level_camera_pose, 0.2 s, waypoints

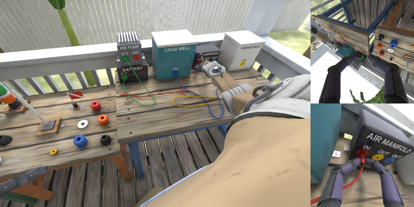R 297 505 796, 6 45 89, 92 -37 13, 7, tips 0 -12 146, 0 13 146. L -259 323 85, 37 63 68, -82 57 -8, 27, tips 0 22 146, 0 -21 146. Base. Head -42 48. Camera 1379, 0 74 67, 100 0 0
R574626449506545589592463513007t500500500i500500500 L435581271537563568418557492027t500500500i500500500 B500500500 E500500

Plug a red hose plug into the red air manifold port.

R574626449505545589592463514005t500499501i500501501 L435581271537563568419558492027
